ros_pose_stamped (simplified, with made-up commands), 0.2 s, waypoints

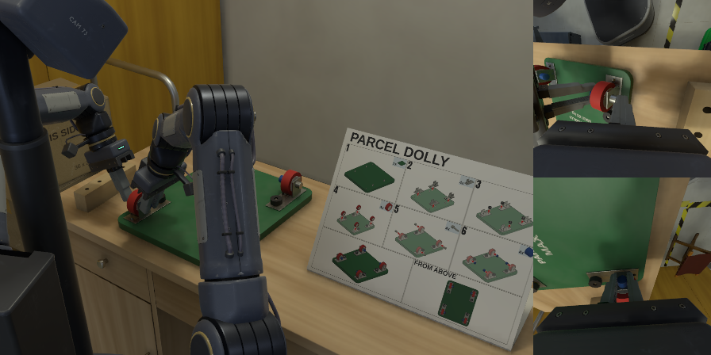R 519 110 813, 18 40 -90, -91 42 1, 16. L 549 174 812, -18 -39 -90, 38 82 -43, 0. Base. Camera -577 -381 1550, 85 18 -50, 20 -98 -2
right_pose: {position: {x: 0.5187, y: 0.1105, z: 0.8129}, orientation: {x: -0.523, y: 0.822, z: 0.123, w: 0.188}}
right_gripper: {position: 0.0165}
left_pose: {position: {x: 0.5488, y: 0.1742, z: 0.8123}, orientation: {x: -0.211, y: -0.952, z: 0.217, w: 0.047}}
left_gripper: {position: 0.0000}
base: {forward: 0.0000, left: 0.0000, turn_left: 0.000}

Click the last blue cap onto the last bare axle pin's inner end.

right_pose: {position: {x: 0.5176, y: 0.1102, z: 0.8118}, orientation: {x: -0.522, y: 0.821, z: 0.126, w: 0.196}}
right_gripper: {position: 0.0000}
left_pose: {position: {x: 0.5488, y: 0.1736, z: 0.8122}, orientation: {x: -0.214, y: -0.948, z: 0.228, w: 0.051}}
base: {forward: 0.0000, left: 0.0001, turn_left: 0.000}
